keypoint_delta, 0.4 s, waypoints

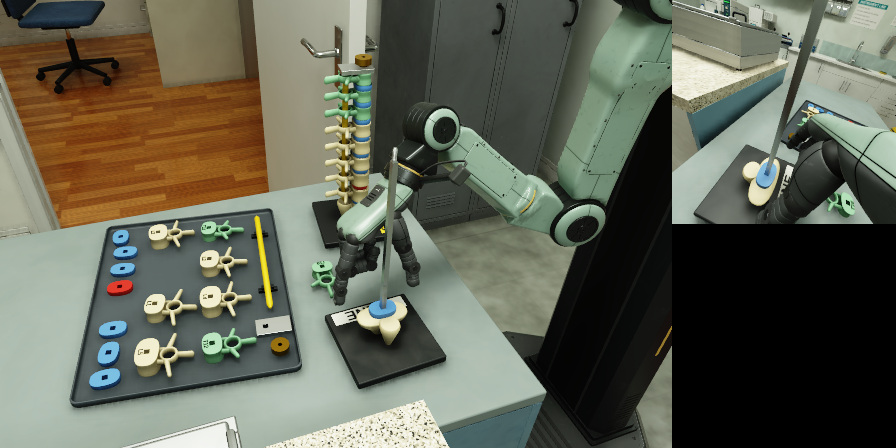R 67 590 619, 12 94 -32, -94 0 -35, 72, tips 21 -5 149, 19 121 149, 8 52 89, -14 49 80. Base. Camera 686, 0 60 80, 100 0 0

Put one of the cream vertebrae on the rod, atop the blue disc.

R500501499511500505492500496t499491499i500503500m500500500r500500500 B500500500
